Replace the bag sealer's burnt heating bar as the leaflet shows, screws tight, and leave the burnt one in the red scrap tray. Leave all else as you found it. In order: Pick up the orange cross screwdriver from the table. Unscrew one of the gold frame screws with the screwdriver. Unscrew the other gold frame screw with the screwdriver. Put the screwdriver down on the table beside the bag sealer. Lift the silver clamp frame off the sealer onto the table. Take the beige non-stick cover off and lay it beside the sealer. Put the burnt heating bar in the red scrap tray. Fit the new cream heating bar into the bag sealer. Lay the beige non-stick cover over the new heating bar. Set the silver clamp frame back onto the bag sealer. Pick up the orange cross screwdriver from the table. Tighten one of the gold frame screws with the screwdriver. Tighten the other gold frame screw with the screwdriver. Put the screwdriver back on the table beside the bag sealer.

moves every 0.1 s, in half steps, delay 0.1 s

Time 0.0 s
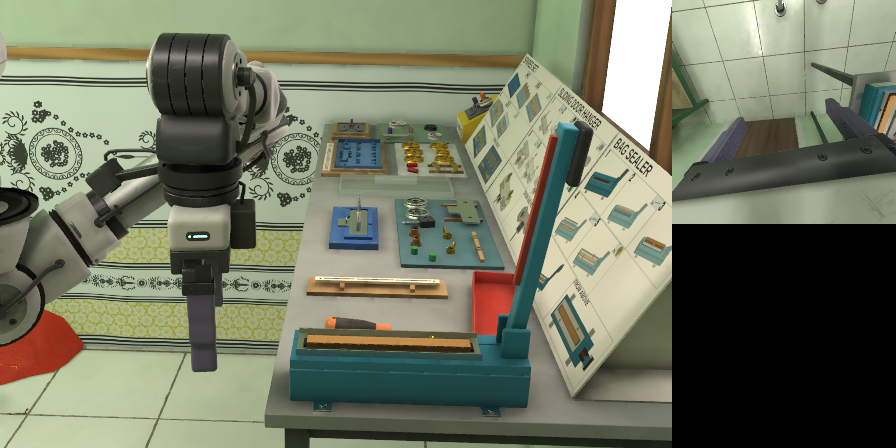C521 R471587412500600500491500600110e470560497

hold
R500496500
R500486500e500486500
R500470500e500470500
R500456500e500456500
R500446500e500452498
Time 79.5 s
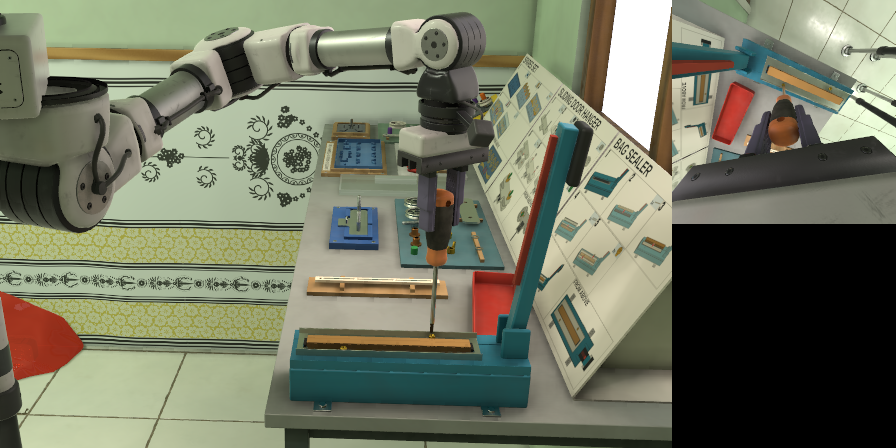C521 R533592494500600500407500463031e461550545

R499498502500624500500e496498501
R498500500500624500500e494494501
R500500502500624500500
R500500502500626500500e497502503
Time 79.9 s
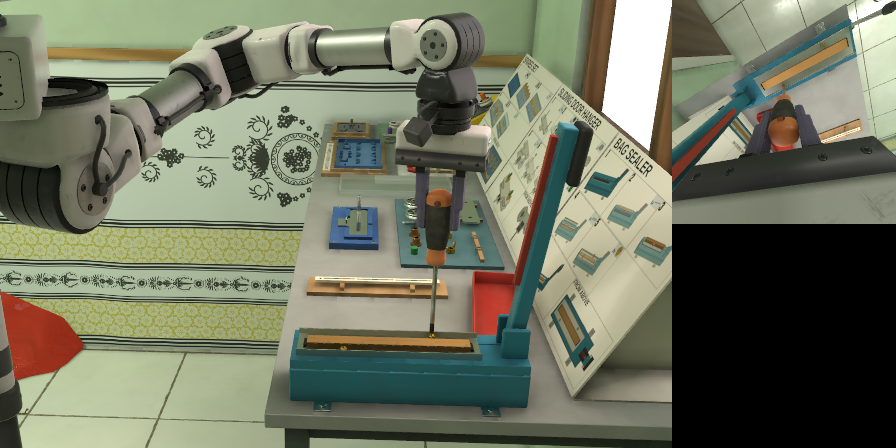C521 R533592494500600500412500547031e460550545

R500500502498626500500e496496501
R500502502500626500500
R500504500500616500500
R500510500500576500500
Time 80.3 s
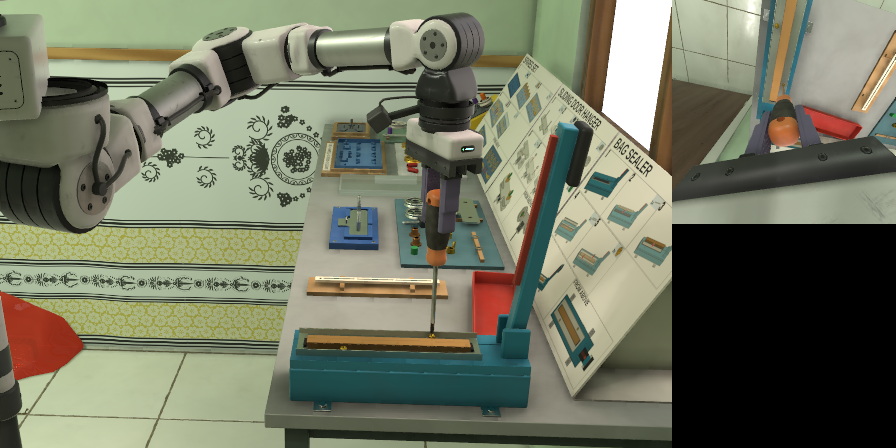C521 R533592494500600500479500598031e461552546

R500512500500524500500
R500510500500458500500
R500504498500406500500
R500504498500380500500
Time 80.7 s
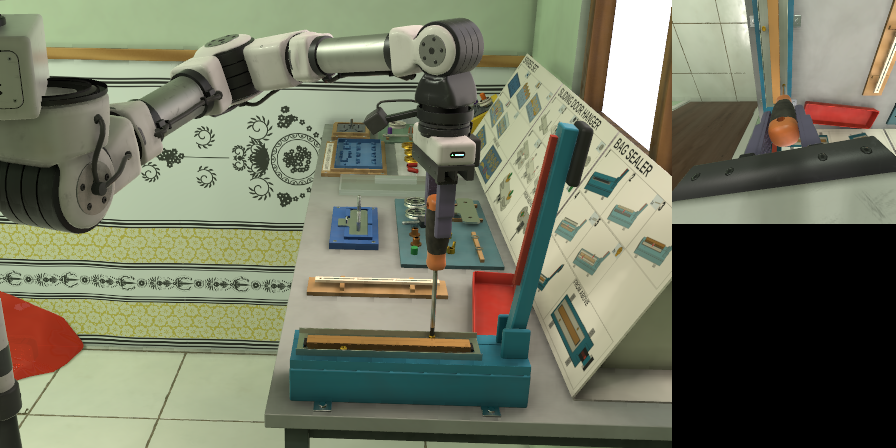C521 R533593494500600500462500593031e460551546

R500504498500374500500
R500504500500372500500
R500504500500372500500
R502506500500372502500e497478495
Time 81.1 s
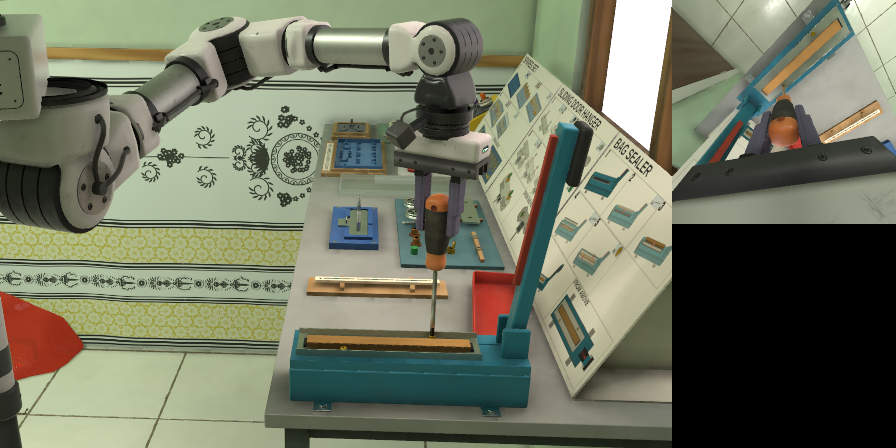C521 R533593494501600500405500531031e459545545

R502506500500374502500
R502506500500374502500
R500506500500372500500e495482495
R500506500500372500500e498494499
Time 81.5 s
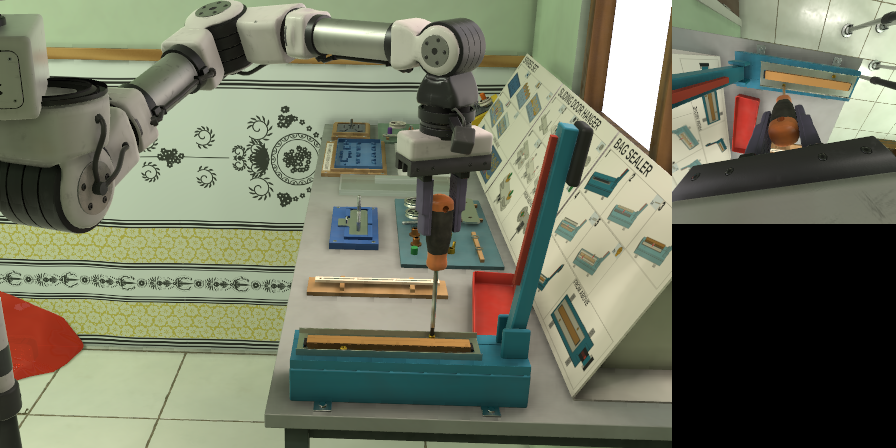C521 R533593494500600500415500447031e458540543

R500506500500372500500e500498500
R502506501498374500500e502506501
R502506501498374500500
R502506501498372500500e502508501
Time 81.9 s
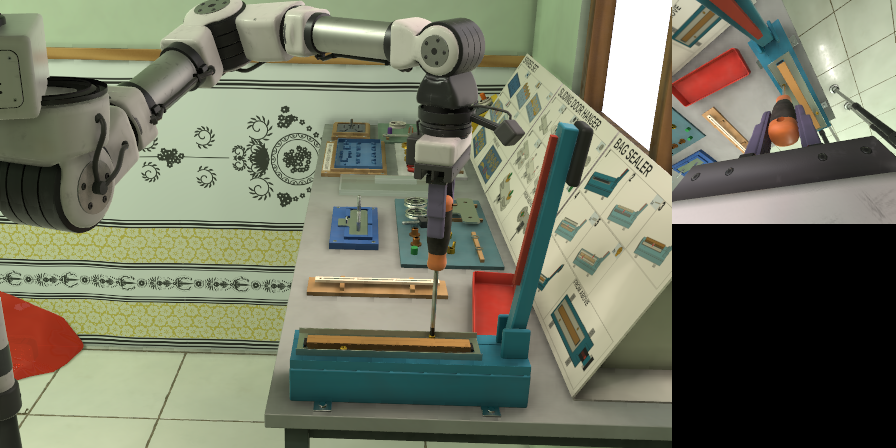C521 R533593494500600500486500401031e458539543

R500506500500372500500e500502500
R500506500500372500500e503512503
R500506502500374500500e499504502
R500506502498374500500e498498500
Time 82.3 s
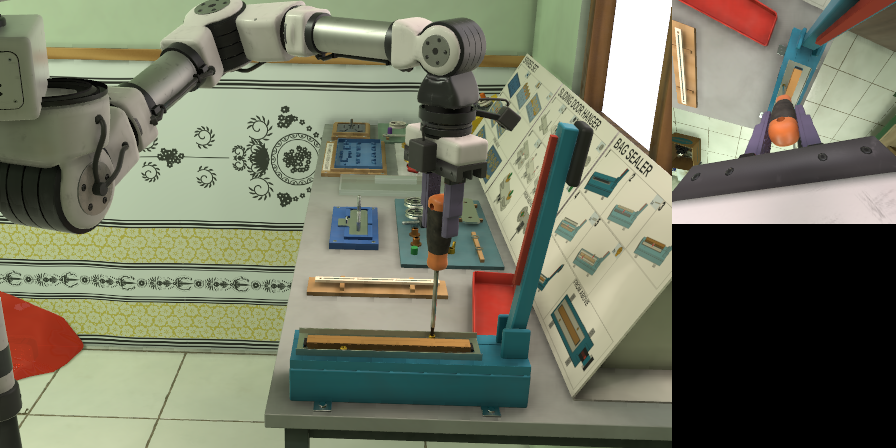C521 R533593494500600501568500426031e458540543

R500506502498372500500e496498501
R500506502500372500500e499508504
R500506500500380500500
R500506500500422500500
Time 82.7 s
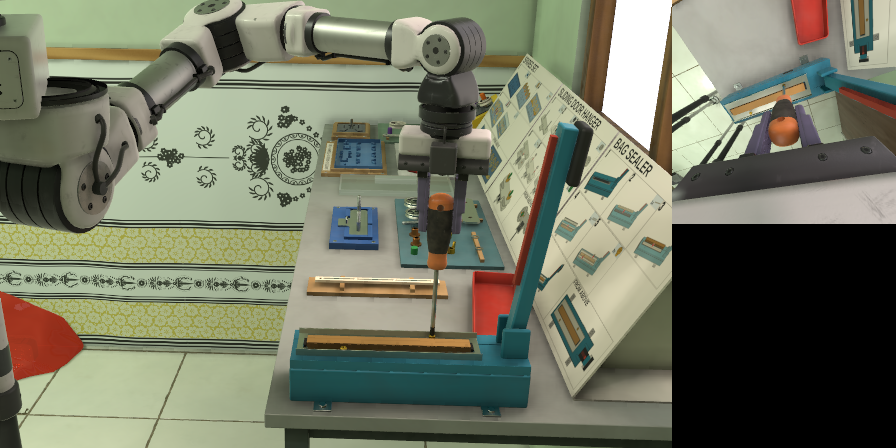C521 R533593495500600500600500503031e458539543

R500506500500466500500
hold
hold
R500496500
R500488500500508500500
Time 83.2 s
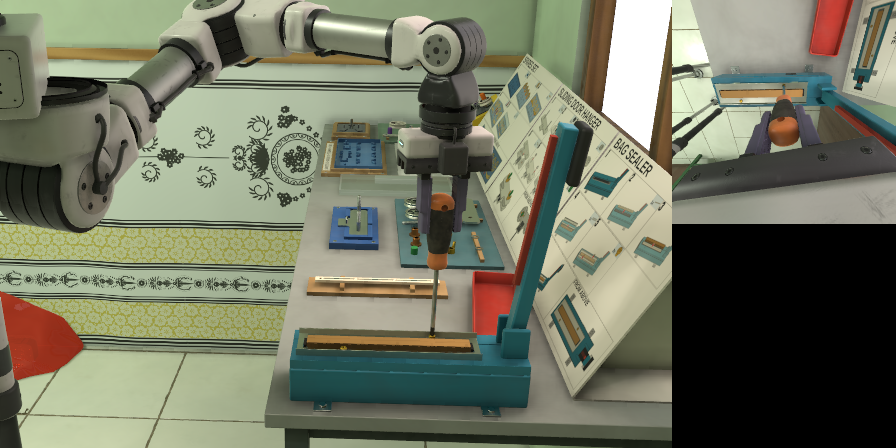C521 R533593495500600500598500518031e458538543

R500488500500548500500e503518505
R500494500500592500500
R502500500498618500500
R501500498498624500500
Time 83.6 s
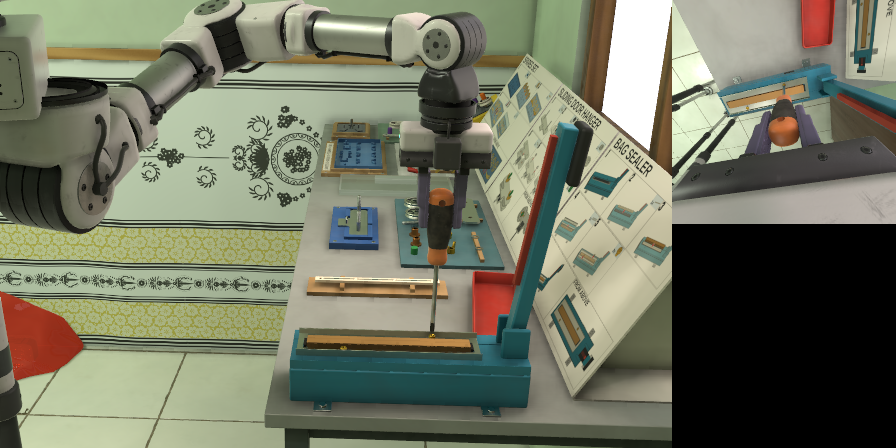C521 R533592495500600500597500476031e459543544

R501500498500626498500
R499500496500626498500
R500500498500624500500
R500500498500624500500e504510501
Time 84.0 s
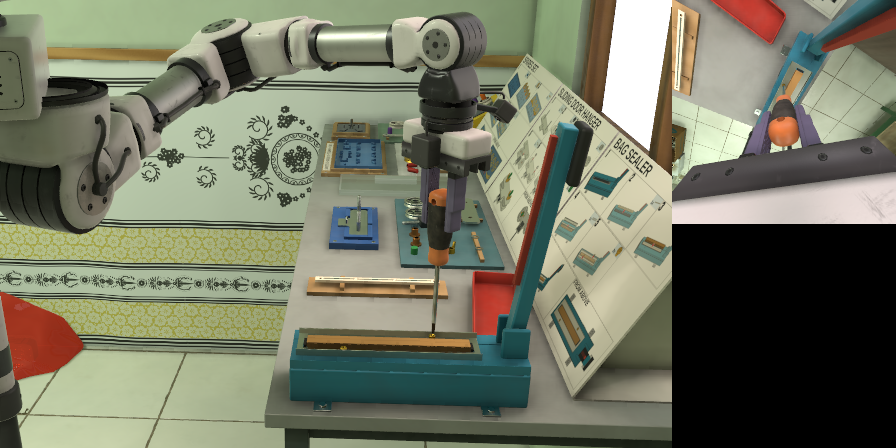C521 R533592494500600500543500410031e461549545

R500500498500624500500
R498498499500624500500e502510501
R498500499500626500500e500494498
R498500500500626500500
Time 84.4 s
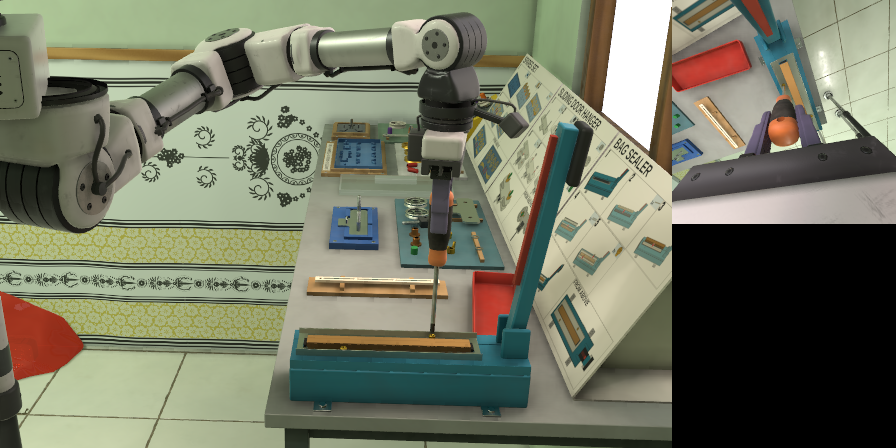C521 R533592494500600500459500409031e461550545

R498498500500624500500e499506502
R498500500498624500500e496496501
R500500500500624500500
R498500500500626500500e498490499
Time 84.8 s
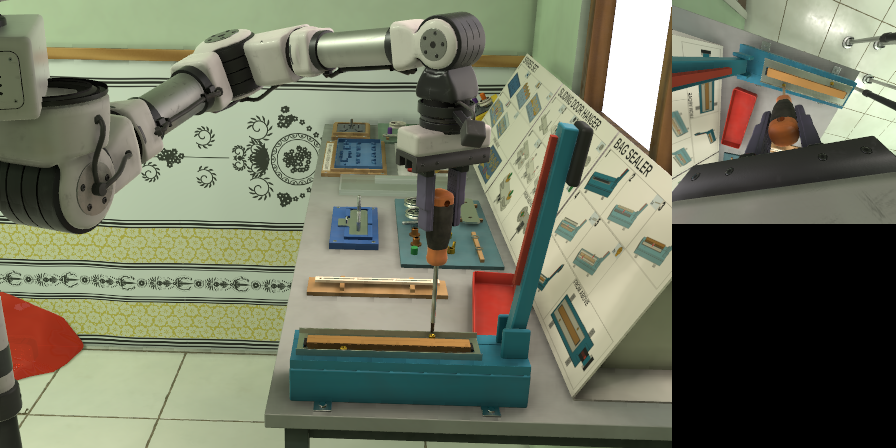C521 R533592494500600500404500473031e461550545

R498500500500626500500e496496501
R499498502500624500500
R500500502500624500500e498500500
R500500502500626500500e500494498
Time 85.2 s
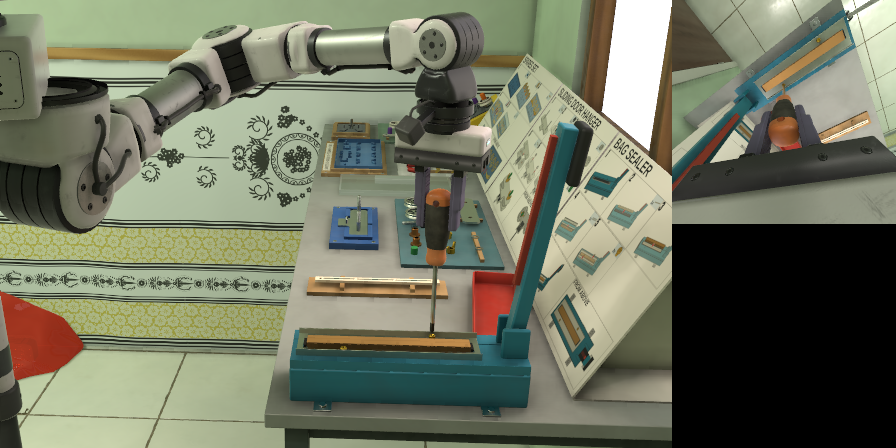C521 R533591494500600500418500557031e460550546

R500502502500626500500
R500504502500616500500e498498500
R500510502500576500500e496488499
R498512500500524500500e494486500
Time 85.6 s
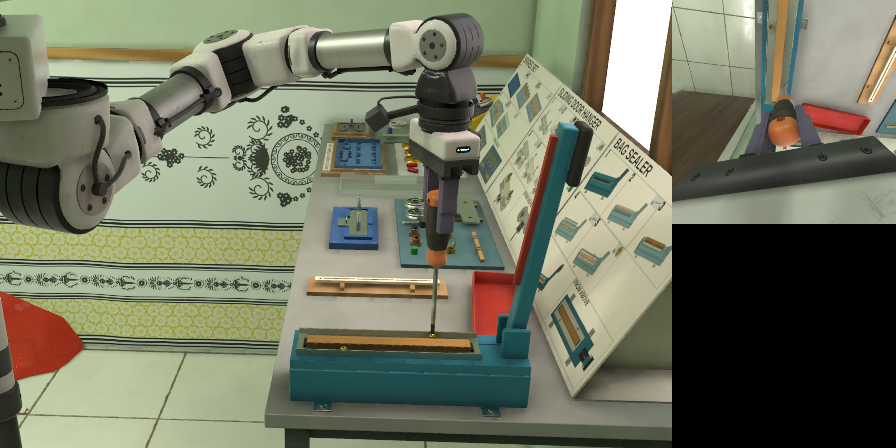C521 R533592495500600500486500599031e460549546

R498510499500458500500
R500506500500406500500
R500506500500380502500e493480498
R500506498500374502500
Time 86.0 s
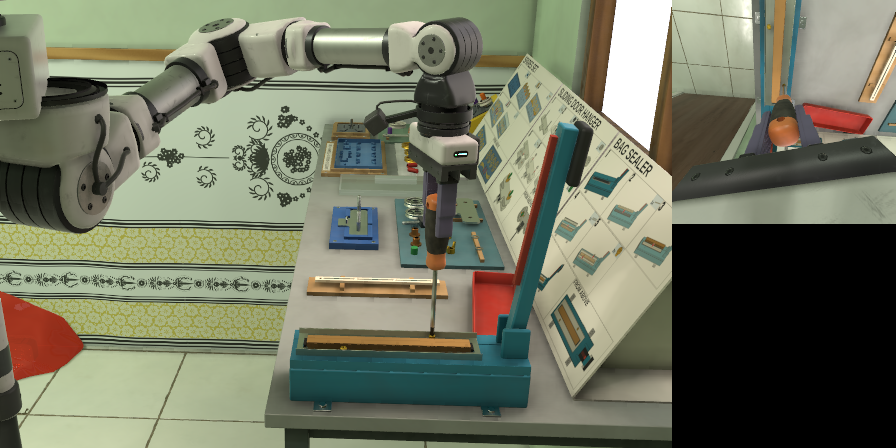C521 R533593494500600500453500588031e459545545

R500506498500372500500
R500506500500372500500
R502506500500372502500e497486497
R502506500500372502500e504502499
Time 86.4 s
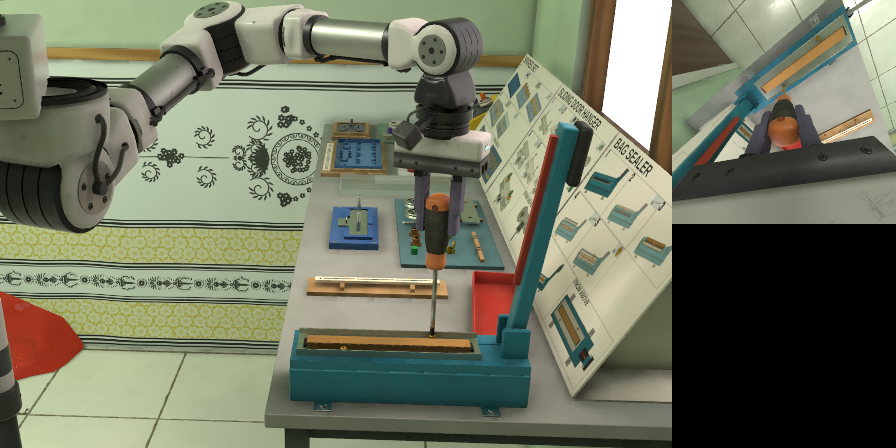C521 R533593494501600500402501520031e458540544

R502506500500374502500
R500506500500374500500e500506502
R500506500500372500500
R502506500500372500500e500506502
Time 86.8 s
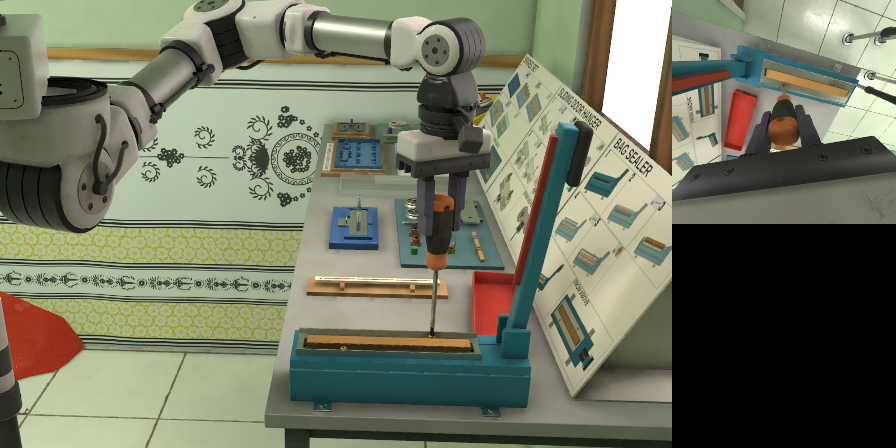C521 R533593494500600500422501438031e458539543

R502506501498372500500e502506501
R502506501500374500500e500504502
R500506502500372500500e500504502
R500506502500372500500
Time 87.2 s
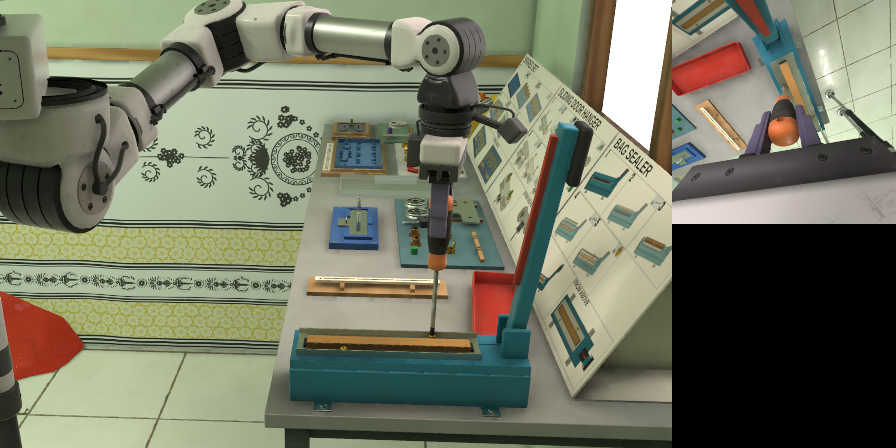C521 R533593494500600500497500400031e458539543

R500506502500372500500e500508502
R500506502500374500500
R500506502500374500500e500500500
R500506502500372500500e501508504
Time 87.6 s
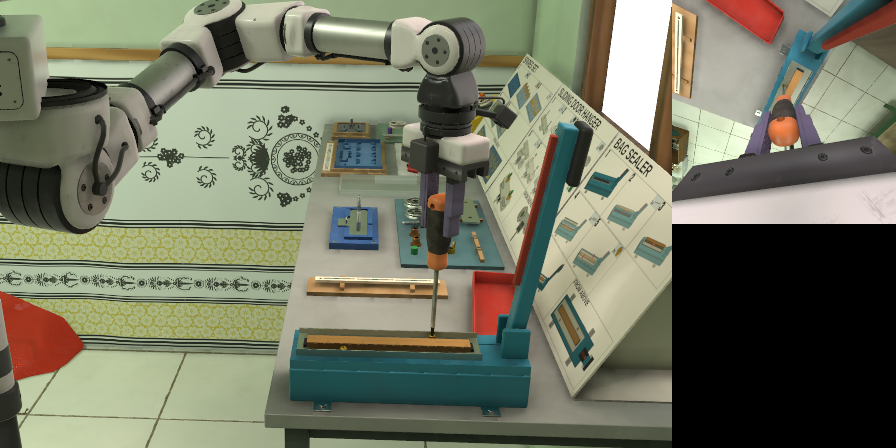C521 R533593494500600500575500434031e458538543

R500506502500372500500e501510504
R499506502500380500500
R499506502500422500500
R500506500500466500500
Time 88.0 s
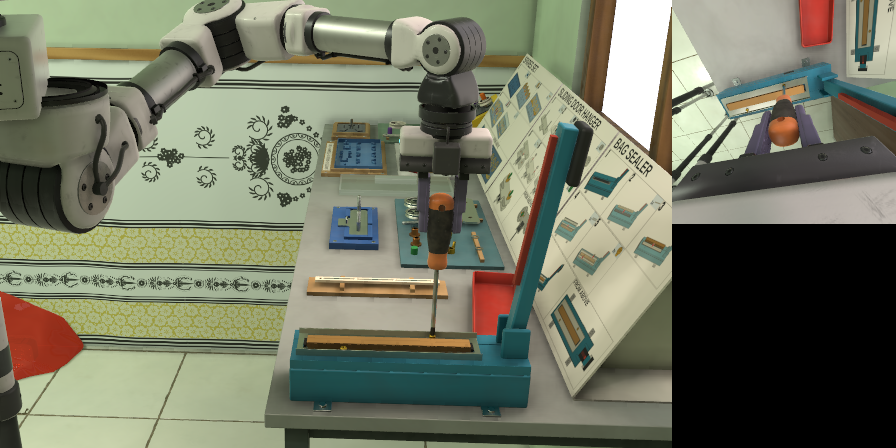C521 R533593495500600500599500511031e457537543

hold
hold
hold
R500494500
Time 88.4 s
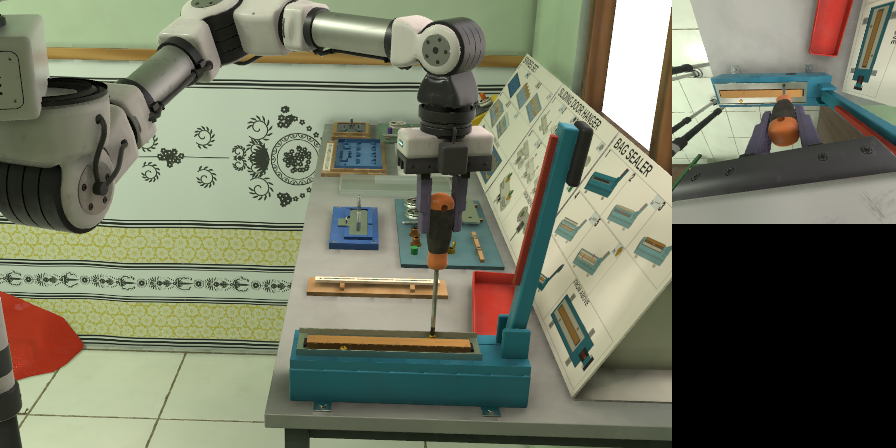C521 R533593495500600500598500518031e457537543

R500484502500502500500
R498474507501512496500e491504506
R493474514504524491500e484524518
R488480528506544484500e469540531
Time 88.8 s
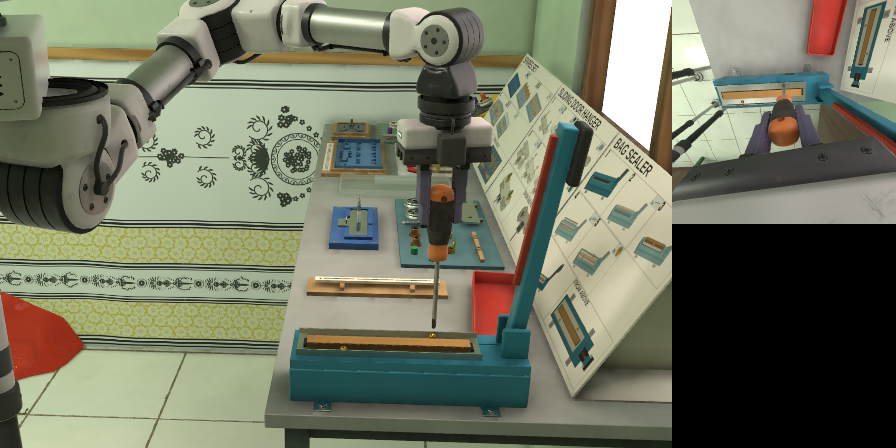C521 R533589496503600501599497509031e455538544

R487486538509562477500e449540536
R483494548511582470500e424546542
R480500552516592465500e406556544
R477504555522596464500e397564540
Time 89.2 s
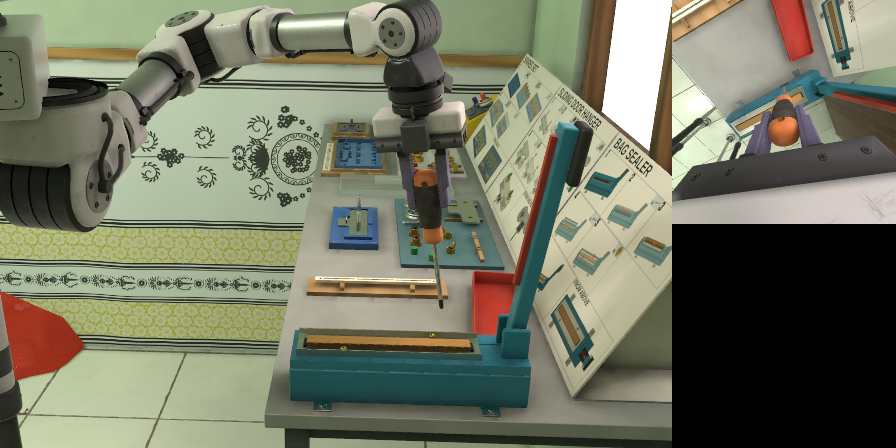C521 R529588505524597502588480457031e441548552

R477504555528594464500e397570532
R479502555534592465500
R479504555540590463500
R480510550541582465500
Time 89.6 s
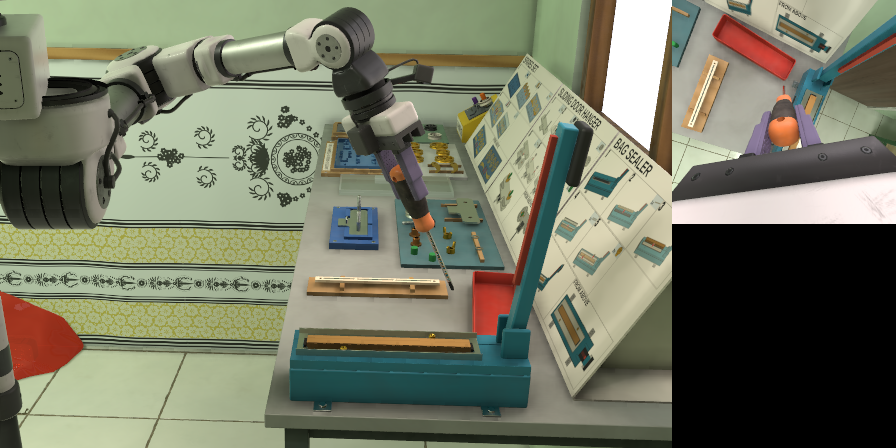C521 R525588517549587501538480410031e420563557

R480520542537570468500
R485536531529554476500
R491554521520538482500
R495574512512522491500
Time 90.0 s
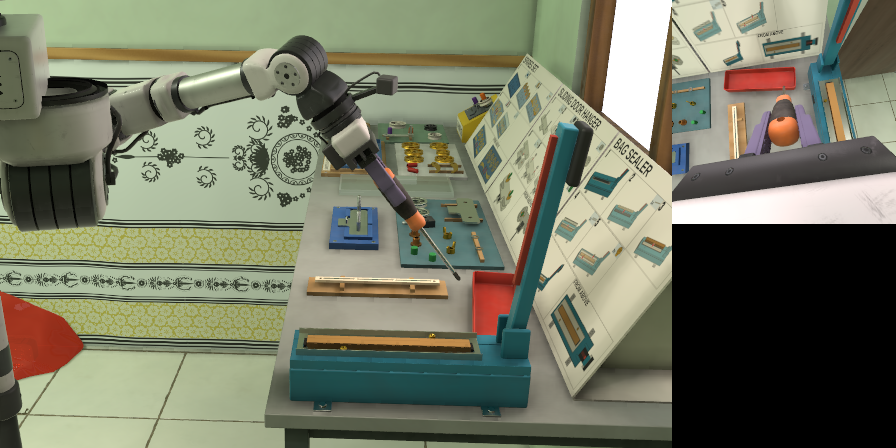C521 R522595524563578496497498400031e404578556

R497586505
R498586500
R496582499
R487572499
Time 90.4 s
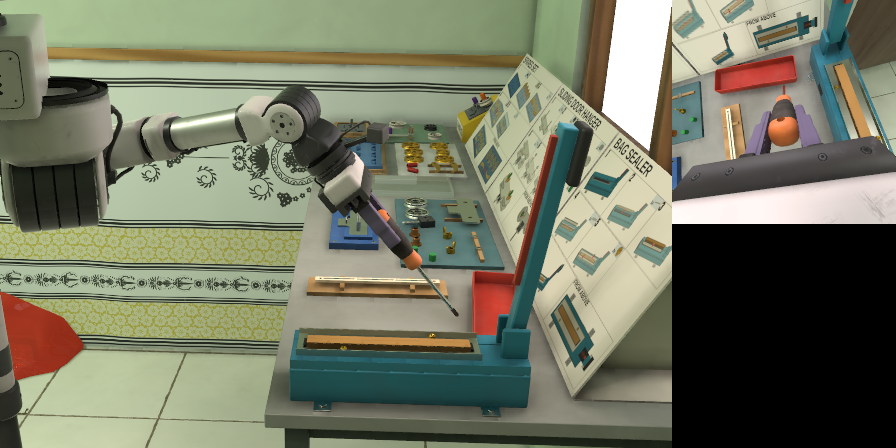C521 R521613525564577496493500400031e400589553

R477566500
R468560502500500498500
R461560502
R459570502
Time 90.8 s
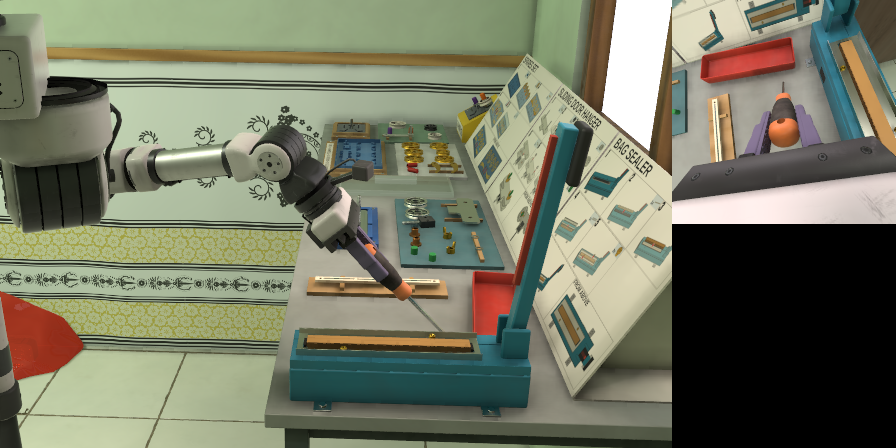C521 R515625525566575496493500400032e391598548

R462572503
R466570502
R471568501
R478564501
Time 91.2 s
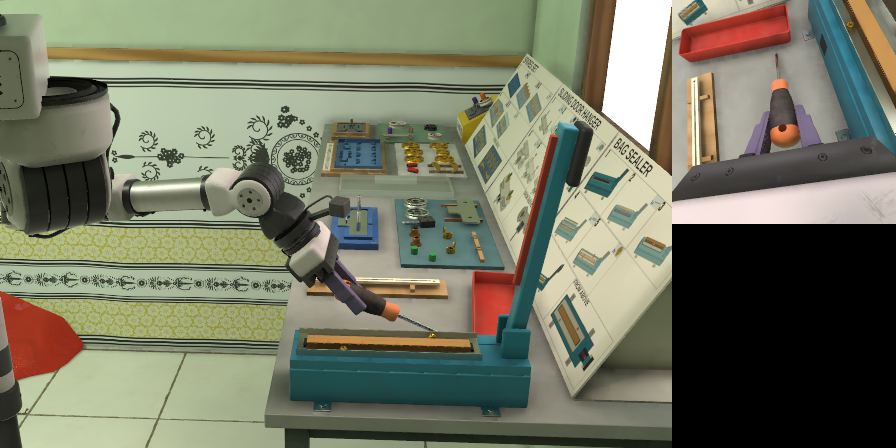C521 R508639525566575496493500400031e381605541

R484554502
R490538502500502506500
R494528500
R498514500
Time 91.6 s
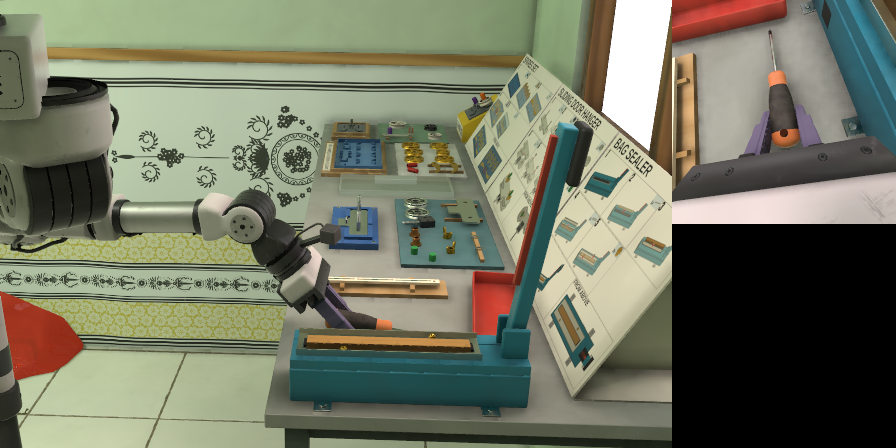C521 R506648526565576495492500400032e378607539

R500508500500500502512
R500504500
hold
hold
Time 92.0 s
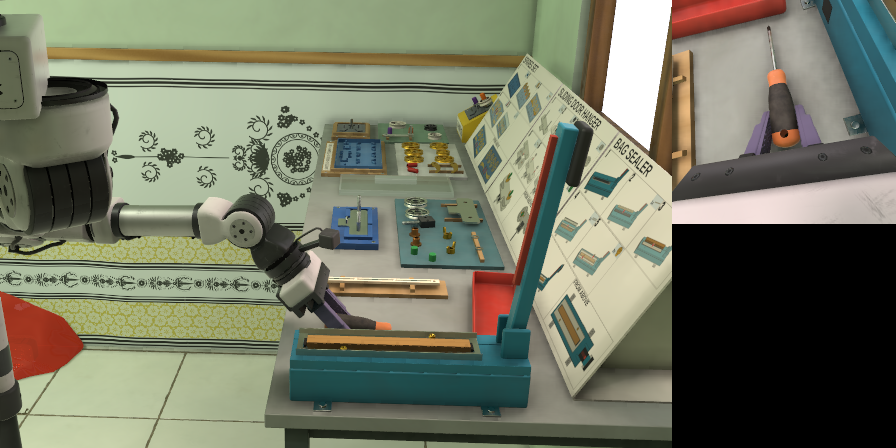C521 R506648525565576495492500400044e378608538

hold
hold
hold
hold
R500488502
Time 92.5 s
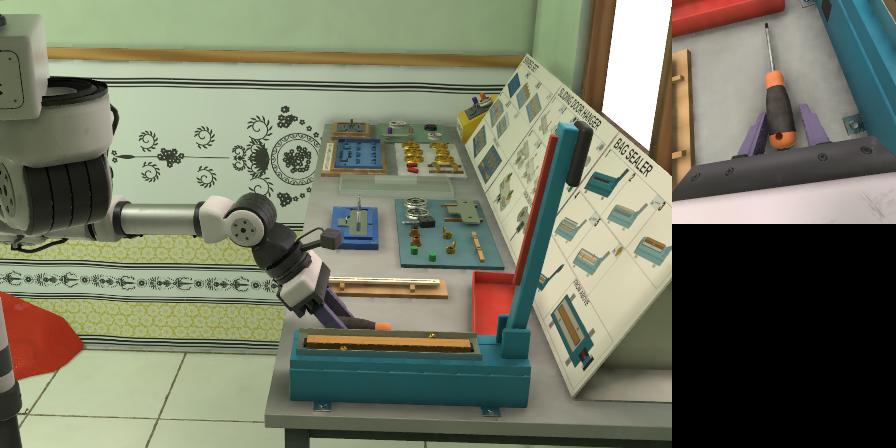C521 R506648525564577495492500400044e379607539

R500474502e501494504
R500456500
R500446500
R503442495
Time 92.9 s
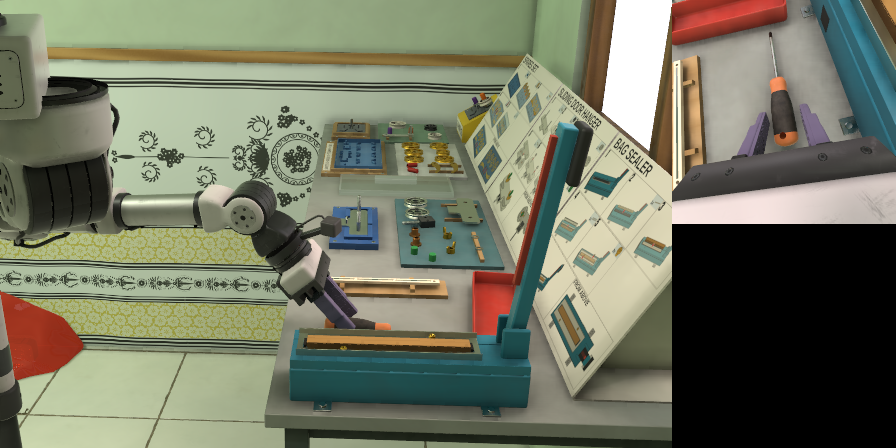C521 R506641526564577495492500400044e379604540

R506444490500500502506
R515444476501500510500
R521448462501498520515
R532462440502498534500
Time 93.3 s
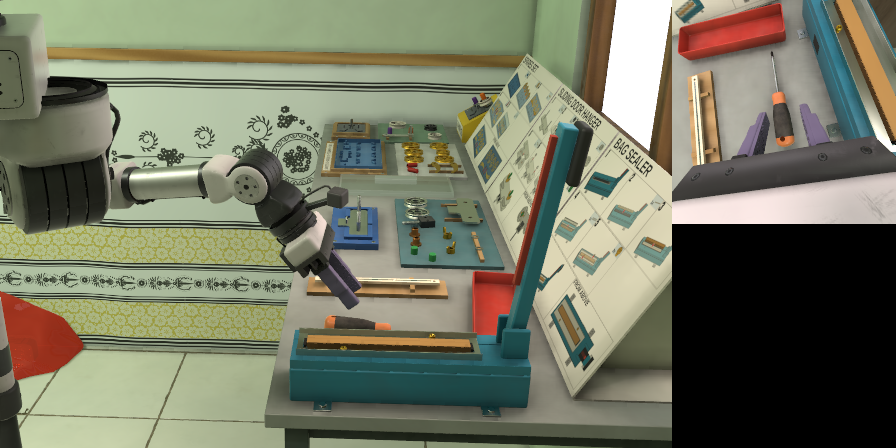C521 R508629521559581496493500400056e388597548

R539480424503498547512
R546494412504498557500
R549502407503496561500
R547504410504496557500
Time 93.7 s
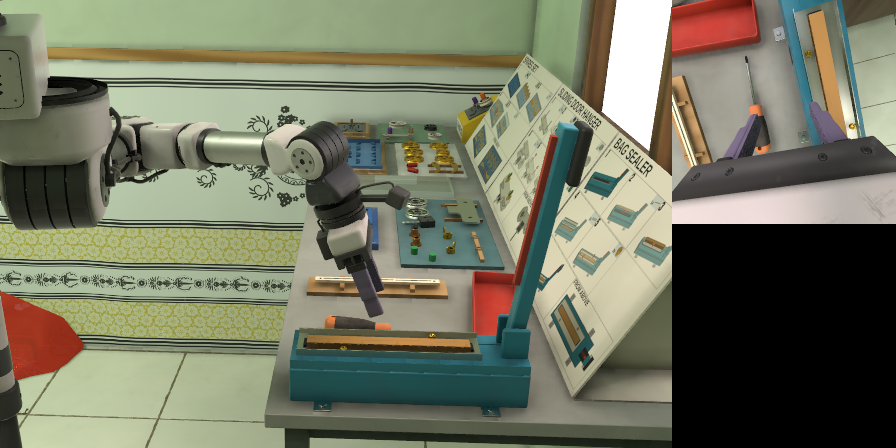C521 R517627504526597498495499400068e429581557

R542502419503498547500
R530500439504500532500
R522500457502500518500
R513500476500500508500
